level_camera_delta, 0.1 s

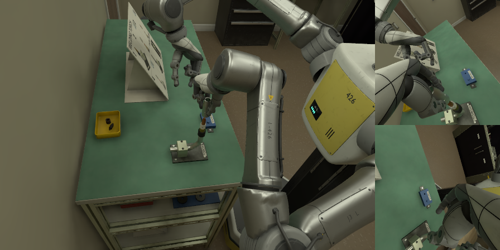R 23 470 624, -8 87 -48, 82 33 47, 27, tips 14 21 134, 16 81 136, 7 47 80, -11 44 72. L 93 460 495, 0 100 0, 35 0 -94, 17, tips 16 -32 134, 26 -65 135, 7 -66 135, -11 -47 60. Base. Camera 688, 6 74 67, 100 -8 0

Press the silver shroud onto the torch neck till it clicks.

R500500498500500500499t500500500i500500500m500500500r500500500 L499500499500500500485t499483495i498510496m500506498r500501500 B500500500
